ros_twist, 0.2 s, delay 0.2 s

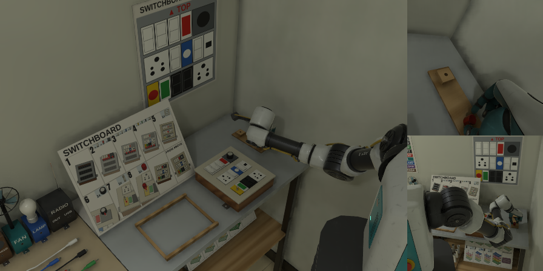R 420 -631 29, 0 -2 -100, 2 -100 2, 11, tips 15 28 124, 15 65 125, 7 44 74, -10 40 66, -21 39 59. Base. Camera 237 612 1051, 25 -74 -63, -95 -32 0

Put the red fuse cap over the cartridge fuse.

twist: {linear: {x: 0.000, y: 0.000, z: 0.000}, angular: {x: 0.00, y: 0.00, z: 0.00}}
gripper: {position: 0.000}
thumb: {thumb_x: 0.004, thumb_y: 0.034, thumb_z: -0.007}
index: {index_x: 0.006, index_y: -0.038, index_z: -0.008}
middle: {middle_x: 0.003, middle_y: 0.000, middle_z: -0.005}
ring: {ring_x: 0.001, ring_y: -0.001, ring_z: -0.005}
little: {little_x: 0.000, little_y: 0.000, little_z: 0.000}
cmd_vel: {linear: {x: 0.000, y: 0.000}, angular: {z: 0.00}}
